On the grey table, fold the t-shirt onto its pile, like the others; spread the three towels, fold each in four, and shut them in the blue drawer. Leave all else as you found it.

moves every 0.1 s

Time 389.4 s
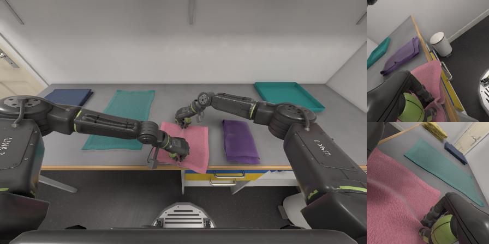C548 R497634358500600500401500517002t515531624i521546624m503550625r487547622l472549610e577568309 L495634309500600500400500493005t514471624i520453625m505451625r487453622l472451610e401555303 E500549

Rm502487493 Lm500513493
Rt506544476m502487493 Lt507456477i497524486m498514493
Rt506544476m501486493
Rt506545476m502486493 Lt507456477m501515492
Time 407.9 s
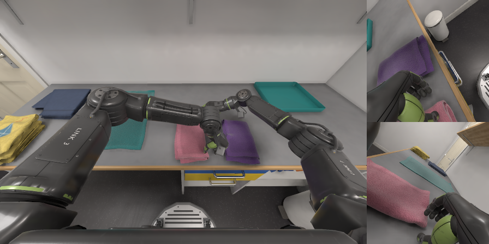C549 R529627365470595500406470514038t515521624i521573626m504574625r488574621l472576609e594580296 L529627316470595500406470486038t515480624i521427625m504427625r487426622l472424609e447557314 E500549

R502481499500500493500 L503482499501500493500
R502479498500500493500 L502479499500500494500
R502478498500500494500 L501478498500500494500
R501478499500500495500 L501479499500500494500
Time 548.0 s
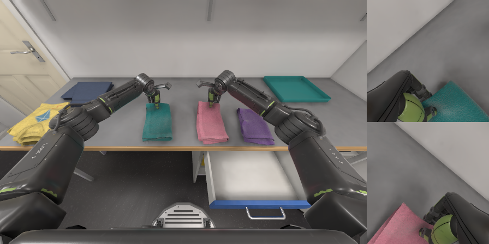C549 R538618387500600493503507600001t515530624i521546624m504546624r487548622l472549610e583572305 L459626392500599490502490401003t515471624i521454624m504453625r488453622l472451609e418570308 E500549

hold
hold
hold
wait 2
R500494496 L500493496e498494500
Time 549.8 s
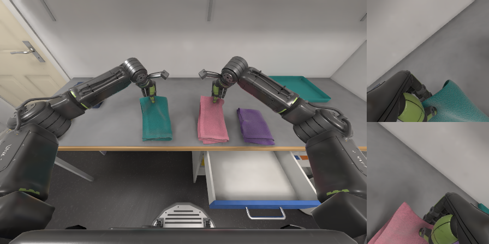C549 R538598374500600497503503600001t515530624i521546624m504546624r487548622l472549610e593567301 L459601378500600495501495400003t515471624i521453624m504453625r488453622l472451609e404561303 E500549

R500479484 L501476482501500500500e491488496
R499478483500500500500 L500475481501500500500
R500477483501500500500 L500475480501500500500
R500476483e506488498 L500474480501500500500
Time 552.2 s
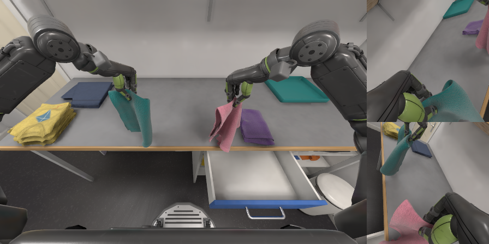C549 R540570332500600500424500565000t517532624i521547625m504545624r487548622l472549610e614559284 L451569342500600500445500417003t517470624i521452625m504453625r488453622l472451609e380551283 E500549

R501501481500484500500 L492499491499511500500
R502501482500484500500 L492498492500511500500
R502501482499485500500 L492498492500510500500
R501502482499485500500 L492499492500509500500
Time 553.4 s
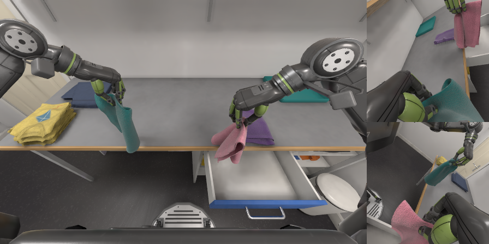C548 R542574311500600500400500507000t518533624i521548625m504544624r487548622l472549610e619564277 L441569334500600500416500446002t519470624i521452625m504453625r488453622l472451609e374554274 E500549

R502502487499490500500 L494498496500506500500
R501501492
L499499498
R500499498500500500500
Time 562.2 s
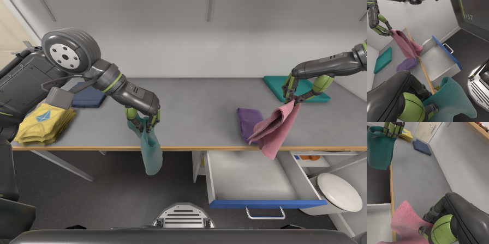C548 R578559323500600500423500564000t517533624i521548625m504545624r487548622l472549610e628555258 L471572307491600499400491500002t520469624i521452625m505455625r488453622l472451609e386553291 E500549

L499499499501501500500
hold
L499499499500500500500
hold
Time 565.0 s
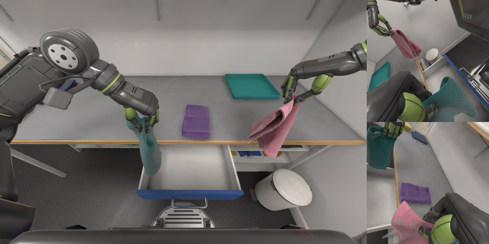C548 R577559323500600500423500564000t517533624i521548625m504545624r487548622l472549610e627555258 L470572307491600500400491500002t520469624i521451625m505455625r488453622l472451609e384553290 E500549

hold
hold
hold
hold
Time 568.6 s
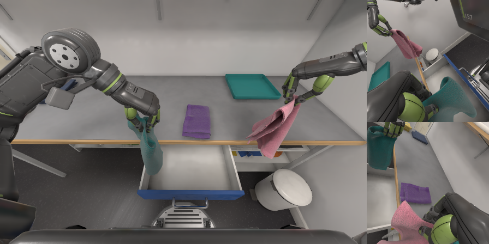C548 R578559323500600500423500564000t517533624i521548625m504545624r487548622l472549610e628555258 L471572307491600500400491500002t520469624i521451625m505455625r488453622l472451609e386553291 E500549

hold
hold
hold
hold
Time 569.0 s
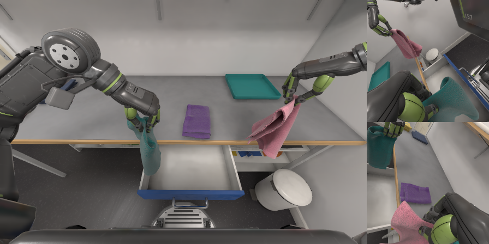C548 R578559323500600500423500564000t517533624i521548625m504545624r487548622l472549610e628555258 L471572307491600500400491500002t520469624i521451625m505455625r488453622l472451609e386553291 E500549

hold
hold
hold
hold
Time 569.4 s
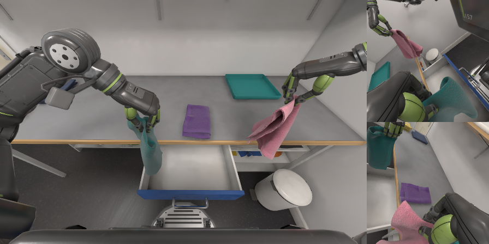C548 R578559323500600500423500564000t517533624i521548625m504545624r487548622l472549610e628555258 L471572307491600500400491500002t520469624i521451625m505455625r488453622l472451609e386553291 E500549

hold
hold
hold
hold
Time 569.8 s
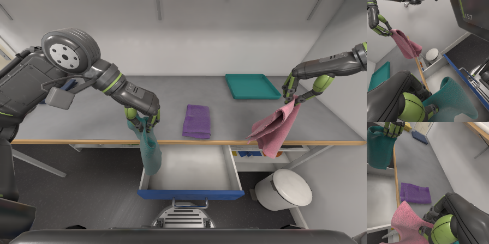C548 R578559323500600500423500564000t517533624i521548625m504545624r487548622l472549610e628555258 L471572307491600500400491500002t520469624i521451625m505455625r488453622l472451609e386553291 E500549

hold
hold
hold
hold
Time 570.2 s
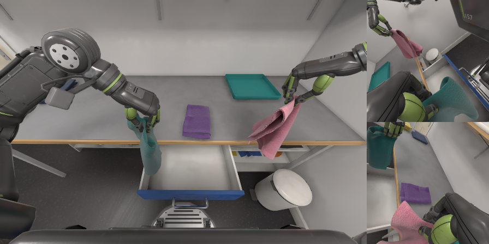C548 R578559323500600500423500564000t517533624i521548625m504545624r487548622l472549610e628555258 L471572307491600500400491500002t520469624i521451625m505455625r488453622l472451609e386553291 E500549

hold
hold
hold
hold
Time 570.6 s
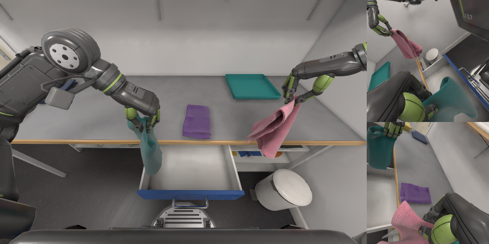C548 R578559323500600500423500564000t517533624i521548625m504545624r487548622l472549610e628555258 L471572307491600500400491500002t520469624i521451625m505455625r488453622l472451609e386553291 E500549

hold
hold
hold
hold
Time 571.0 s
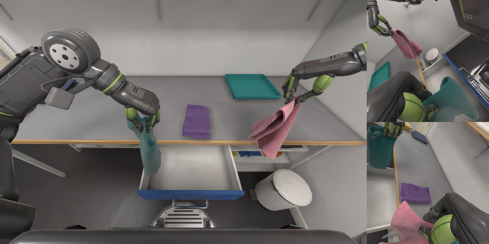C548 R578559323500600500423500564000t517533624i521548625m504545624r487548622l472549610e628555258 L471572307491600500400491500002t520469624i521451625m505455625r488453622l472451609e386553291 E500549

hold
hold
hold
hold
hold
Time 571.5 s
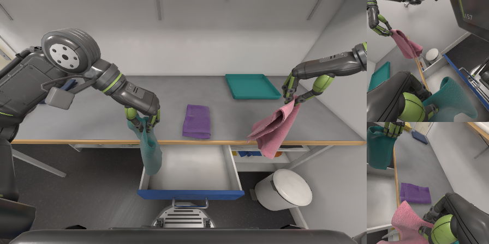C548 R578559323500600500423500564000t517533624i521548625m504545624r487548622l472549610e628555258 L471572307491600500400491500002t520469624i521451625m505455625r488453622l472451609e386553291 E500549

L503504499
L506509499
L507512499
L507512499
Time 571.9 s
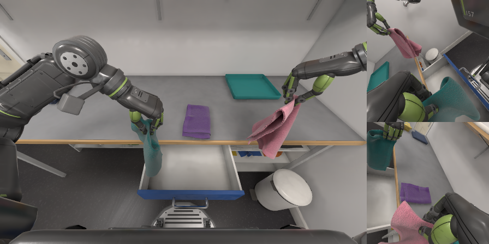C548 R578559323500600500423500564000t517533624i521548625m504545624r487548622l472549610e628555258 L473576307491600500400491500002t520469624i521451625m505455625r488453622l472451609e387555292 E500549

L506513498
L505514498
L504516499
L502517499
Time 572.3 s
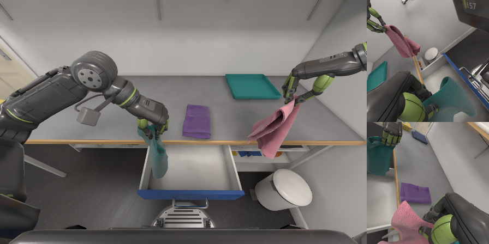C548 R578559323500600500423500564000t517533624i521548625m504545624r487548622l472549610e628555258 L476583306491600500400491500002t520469624i521451625m505455625r488453622l472451609e388558292 E500549

L499517499
L497518499
L496520499501501501500
L494520499
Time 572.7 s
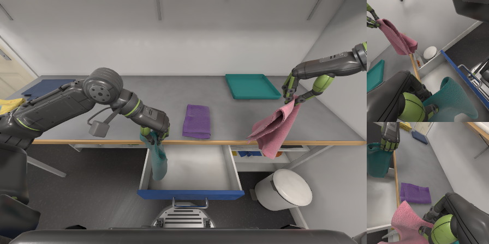C548 R578559323500600500423500564000t517533624i521548625m504545624r487548622l472549610e628555258 L476591306491600500400491501002t520469624i521451625m505455625r488453622l472451609e387563291 E500549

L493520500500500501500
L493520500500500502500
L492519499500500502500
L491519499500500502500
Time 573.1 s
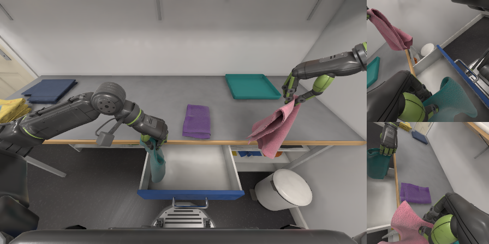C548 R578559323500600500423500564000t517533624i521548625m504545624r487548622l472549610e628555258 L473601306488599500401488501002t520469624i521451625m505455625r488453622l472451609e385567287 E500549

L493518499500500502500
L498518499500500503500
L508518499501500504500
L517518499500500505500e517506517
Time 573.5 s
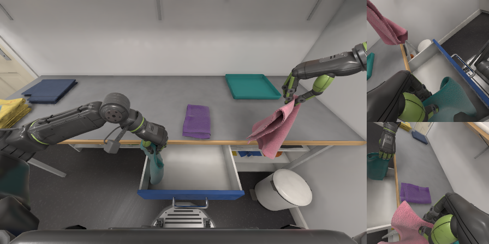C548 R578559323500600500423500564000t517533624i521548625m504545624r487548622l472549610e628555258 L473609306484599500401484501002t520469624i521451625m505455625r488453622l472451609e386570288 E500549

R500499499 L521518500500500505500
L522517500501500504500
L523516498500500503500
L522515498500500503500
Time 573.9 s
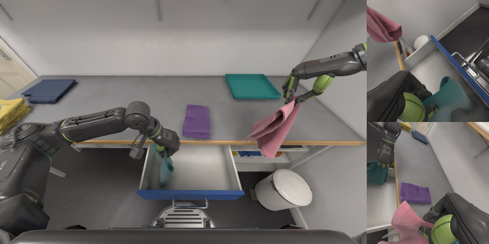C549 R578559323500600500423500564000t517533624i521548625m504545624r487548622l472549610e628555258 L482617306478597500403478501002t520469624i521452625m505455624r488453622l472451609e396574296 E500549

L521515499500500503500
L521515499501500502500
L520515499501500501500
L518514499500500501500
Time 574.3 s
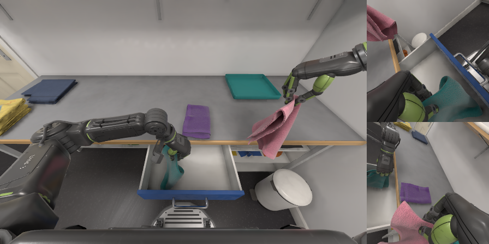C549 R578559323500600500423500564000t517533624i521548625m504545624r487548622l472549610e628555258 L492624306474597500403474501002t520470624i521452625m505455624r488453622l472451609e406578301 E500549

L517514499
L516514499
L515514499
L514513499
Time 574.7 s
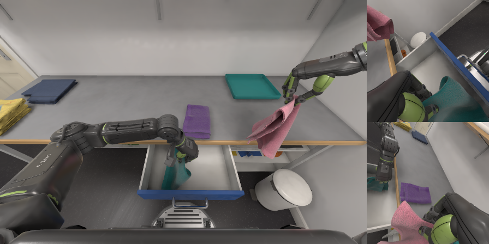C549 R578559323500600500423500564000t517533624i521548625m504545624r487548622l472549610e628555258 L499631306474596500404474501002t520470624i521452625m505455624r488453622l472451609e413582303 E500549

L513513499500500501500
L512513499
L511511500
L509510499
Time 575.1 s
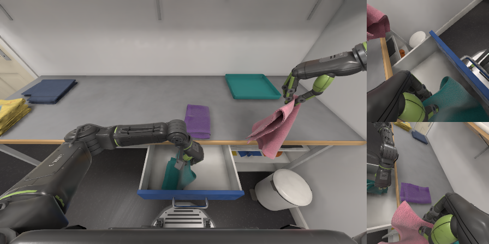C549 R578559323500600500423500564000t517533624i521548625m504545624r487548622l472549610e628555258 L505637306473596500404473501002t520470624i521452625m505455624r488453622l472451609e419585303 E500549

L505506499
L501501499
hold
hold
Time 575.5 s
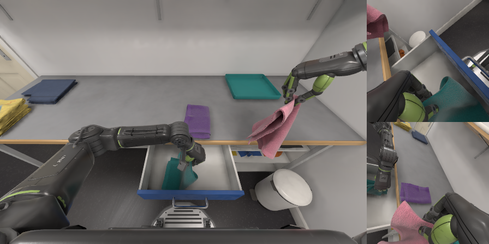C549 R578559323500600500423500564000t517533624i521548625m504545624r487548622l472549610e628555258 L506639306473596500404473501002t520470624i521452625m505455624r488453622l472451609e421587303 E500549

hold
hold
hold
hold
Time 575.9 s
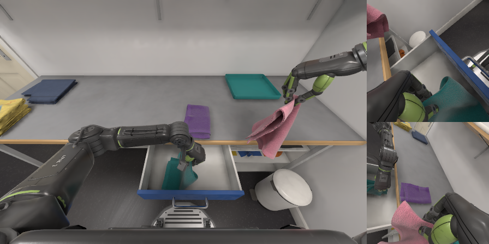C549 R578559323500600500423500564000t517533624i521548625m504545624r487548622l472549610e628555258 L506639306473596500404473501002t520470624i521452625m505455624r488453622l472451609e421587303 E500549

hold
hold
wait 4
L505505499
L511511500
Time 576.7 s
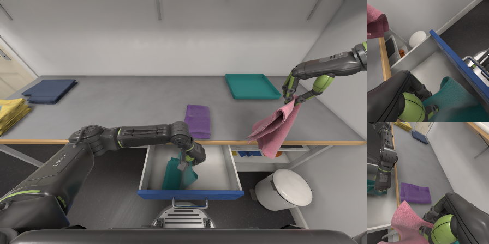C548 R578559323500600500423500564000t517533624i521548625m504545624r487548622l472549610e628555258 L507640306473596500404473501002t520470624i521452625m505455624r488453622l472451609e422587303 E500549

L514514500500500501500
L514515500
L515516499
L516517499501500500500
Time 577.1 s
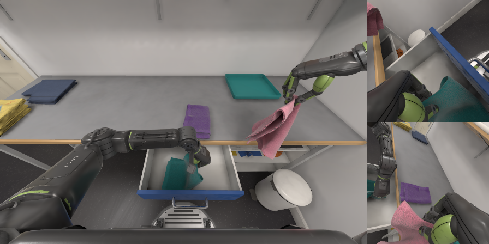C549 R578559323500600500423500564000t517533624i521548625m504545624r487548622l472549610e628555258 L514647306472596499404472501002t520470624i521452625m505455624r488453622l472451609e429591303 E500549

L516517500501500501500
L515517500
L515516500
L514516499
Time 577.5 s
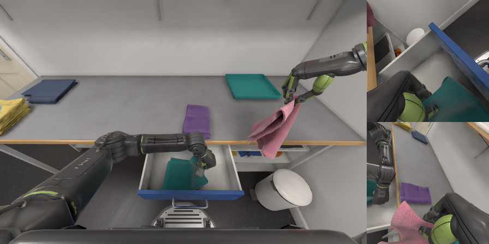C549 R578559323500600500423500564000t517533624i521548625m504545624r487548622l472549610e628555258 L521655307471596500404471501002t520470624i521452625m505455624r488453622l472451609e437594302 E500549

L513516499e517504498
L512515500
L512513500500500501500
L511513499
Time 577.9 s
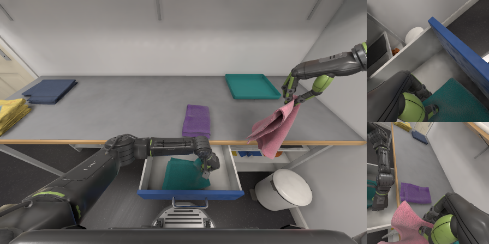C548 R578559323500600500423500564000t517533624i521548625m504545624r487548622l472549610e628555258 L527662307470595500405470501002t520470624i521452625m505455624r488453622l472451609e444597301 E500549

L509512499
L508511500
L507509500501500500500
L506508499
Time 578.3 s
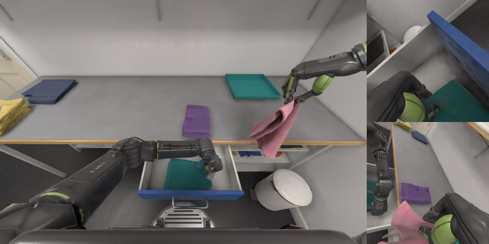C548 R578559323500600500423500564000t517533624i521548625m504545624r487548622l472549610e628555258 L531667307469595500405469501002t520470624i521452625m505455624r488453622l472451609e449599299 E500549

L505507499
L504505499
hold
L500500499
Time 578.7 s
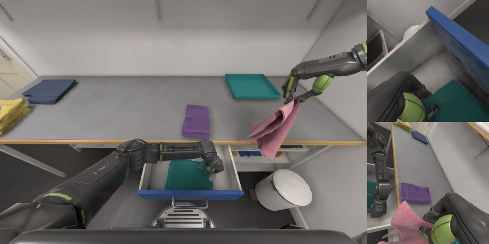C548 R578559323500600500423500564000t517533624i521548625m504545624r487548622l472549610e628555258 L533670307469595500405469501002t520470624i521452625m505455624r488453622l472451609e451600298 E500549

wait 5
Lt501457478i496525486m501510494
Lt499467486i498513493m500500497r499492501l498493501
Lt496492497i500490500m499482501r499483501l498482502
Lt495513500i500472501m500471501r500475501l499475501
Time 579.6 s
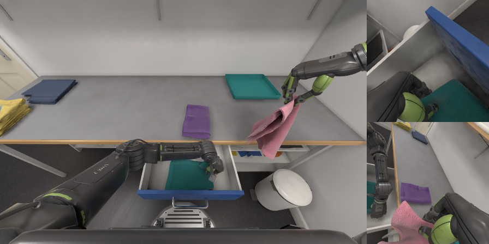C548 R578559323500600500423500564000t517533624i521548625m504545624r487548622l472549610e628555258 L533670307469595500405469501007t519466623i523444626m504444625r487442622l470440611e452600298 E500549

Lt494519501i499476500r500476499l502476499
Lt496521501i498479498m501482500r501485499
Lt499509500i499492499m500492500r500493499
Lt500501500i499498500m500497500
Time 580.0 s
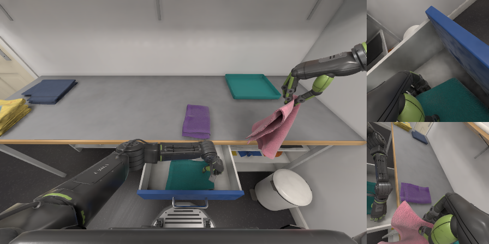C548 R578559323500600500423500564000t517533624i521548625m504545624r487548622l472549610e628555258 L533670307469595500405469501050t515486624i521421625m504422625r487422622l472420610e452600298 E500549

Lr500499500
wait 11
L500498500
hold
L501498499500500499500
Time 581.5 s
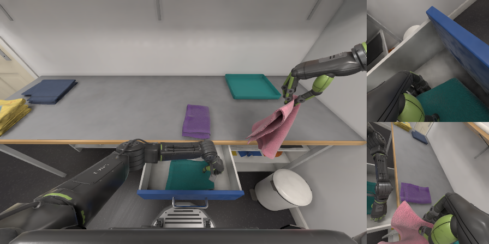C548 R578559323500600500423500564000t517533624i521548625m504545624r487548622l472549610e628555258 L533670307470595500405470501048t515484624i521422626m504422625r487422622l472420610e452600298 E500549

L502497499500500498500
L503496499500500497500
L503496499500500497500
L502495499500500497500
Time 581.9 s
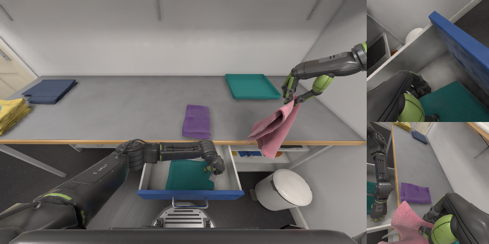C548 R578559323500600500423500564000t517533624i521548625m504545624r487548622l472549610e628555258 L535669307473596500404473501048t515484624i521422626m504422625r487422622l472420610e451600298 E500549

L501491499500500497500
L499486499500500496500
L497480500500500496500
L497475500500500496500
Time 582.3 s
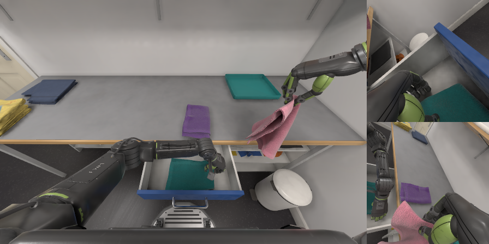C548 R578559323500600500423500564000t517533624i521548625m504545624r487548622l472549610e628555258 L535662307479598500402479501048t515484624i521422626m504422625r487422622l472420610e448599299 E500549

L497472499500500496500
L496471498500500496500
L494471499500500496500
L491471499500500495500e484490507
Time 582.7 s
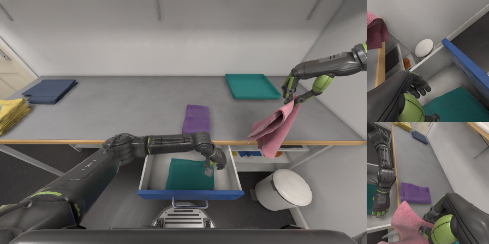C548 R578559323500600500423500564000t517533624i521548625m504545624r487548622l472549610e628555258 L533650307485599500401485501048t515484624i521422626m504422625r487422622l472420610e442596301 E500549

L486471500500500495500
L482470500500500495500
L480470500500500495500
L478471500500500496500
